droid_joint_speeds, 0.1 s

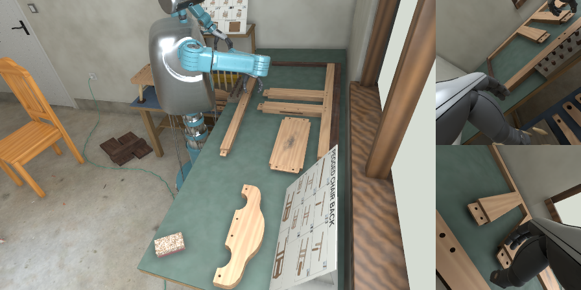R joints 80 7 -105 114 47 -115 121, 361 -52 87, -8 -24 -97, 95 -32 0, 55, tips 15 11 124, 21 82 126, 4 82 125. L joints 15 129 -55 137 55 3 36, 291 398 168, 0 0 -100, -91 42 0, 80, tips 15 0 124, 21 -95 125, 4 -95 125. Torso joints 341. Base. Camera 13 -1390 896, 6 76 -65, 97 -18 -13

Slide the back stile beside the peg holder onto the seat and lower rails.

[0.14, -0.43, -0.30, -0.37, 0.59, 0.17, 0.75, 0.42, 0.000, 0.000, 0.000, 0.000, 0.000, 0.000, 0.000, 0.000, 0.000, -0.04, 0.09, 0.02, 0.00, 0.01, 0.09, 0.03, 0.17, 0.000, 0.000, 0.000, 0.000, 0.000, 0.000, 0.000, 0.000, 0.000, -0.016, 0.000, 0.000, 0.00]
